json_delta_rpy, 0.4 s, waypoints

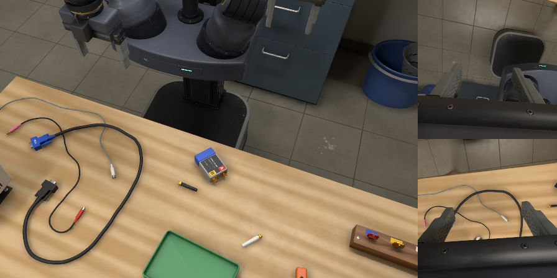R 444 -23 1030, -1 4 -100, 8 100 3, 99. L 288 347 1095, -2 -2 -100, 7 -100 2, 73. Camera 960 388 1605, -54 -17 -82, -32 95 1

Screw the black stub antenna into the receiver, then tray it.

{"right": {"position": {"x": 4.2, "y": 47.5, "z": -32.8}, "rotation": {"roll": 9.9, "pitch": 7.7, "yaw": -22.9}, "grip": 0.62}, "left": {"position": {"x": 79.8, "y": -30.4, "z": -59.0}, "rotation": {"roll": -4.4, "pitch": 7.5, "yaw": 21.8}, "grip": 0.24}}
